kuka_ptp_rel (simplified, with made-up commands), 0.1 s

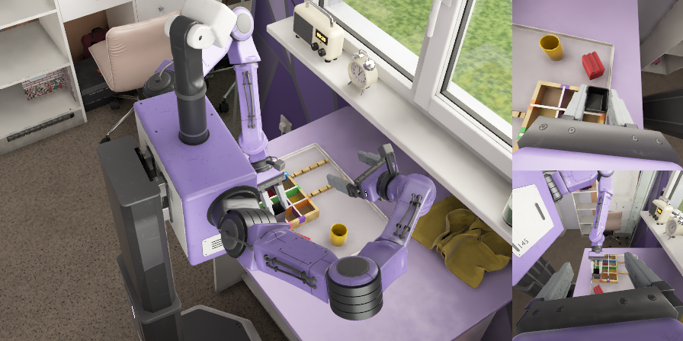R joints 155 66 23 120 20 -72 98, 382 -139 1185, -20 91 -37, 96 26 11, 94. L joints 108 31 21 129 -52 16 118, 312 68 847, 7 -65 -75, -100 -10 -1, 40. Torso joints 818. Base. Camera -276 -964 2276, 31 61 -73, 90 -44 1

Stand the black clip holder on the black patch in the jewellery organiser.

L: PTP_REL {A1 -0.33, A2 0.02, A3 -0.01, A4 -0.16, A5 -0.13, A6 0.13, A7 -0.15}
L: GRIP(29.7)
